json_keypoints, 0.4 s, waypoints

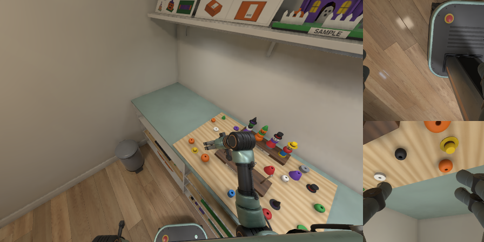R 505 -206 979, 53 14 -84, -25 97 0, 76, tips 0 -47 146, 12 46 147, -12 46 147. L 125 249 736, 0 0 -100, -1 -100 0, 126, tips 0 75 145, 12 -74 147, -12 -74 147. Base. Camera 133 -5 1544, 70 -4 -71, -5 -100 0
{"right": {"points": [441.7, -222.3, 1080.0, 516.7, -252.2, 979.1, 492.9, -159.7, 979.3], "thumb": [0.0, -47.0, 145.8], "index": [11.5, 45.7, 146.6], "middle": [-11.5, 45.7, 146.6]}, "left": {"points": [125.1, 249.1, 856.2, 124.4, 176.3, 736.0, 125.7, 322.4, 736.3], "thumb": [0.0, 75.2, 145.4], "index": [11.5, -74.1, 146.5], "middle": [-11.5, -74.1, 146.5]}, "base": [0.0, 0.0, 0.000]}

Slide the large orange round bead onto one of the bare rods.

{"right": {"points": [440.3, -221.4, 1080.6, 515.6, -251.6, 980.0, 491.6, -158.5, 980.0], "thumb": [0.0, -47.3, 145.9], "index": [11.5, 45.9, 146.6], "middle": [-11.5, 45.9, 146.6]}, "left": {"points": [124.3, 249.8, 856.1, 123.6, 176.9, 736.0, 124.9, 323.0, 736.2]}, "base": [2.3, -2.1, 0.018]}
